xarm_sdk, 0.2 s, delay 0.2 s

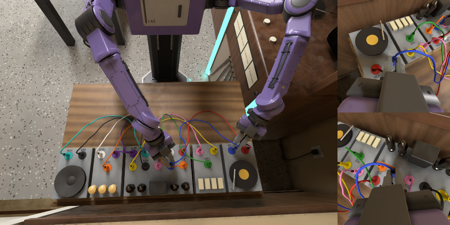R 724 5 99, 52 37 -77, 58 -82 0, 11. L 667 280 97, 58 -40 -71, -57 -82 0, 12. Base. Camera 798 -11 802, -37 2 -93, 3 100 2
right.set_servo_cartesian([724.1, 5.2, 98.7, 180.0, -39.8, 35.3])
right.set_gripper_position(104)
left.set_servo_cartesian([667.0, 279.8, 97.3, -179.9, -45.2, -34.6])
left.set_gripper_position(109)
base.move(0.0, 0.0, 0.0)

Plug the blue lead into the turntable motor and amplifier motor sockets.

right.set_servo_cartesian([724.1, 5.5, 57.0, 180.0, -39.7, 35.2])
right.set_gripper_position(4)
left.set_servo_cartesian([666.6, 279.3, 58.4, -179.7, -45.2, -34.7])
left.set_gripper_position(0)
